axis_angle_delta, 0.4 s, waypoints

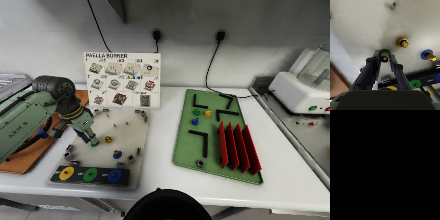R 514 327 52, 0 0 -100, -37 -93 0, 23. Base. Head 3 43. Camera 239 4 487, 73 4 -68, 5 -100 0

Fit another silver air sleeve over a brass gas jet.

position: 0.0 0.0 -1.7; gripper: 0.0
base: 0.0 0.0 0.0
head: 0.2 -0.1
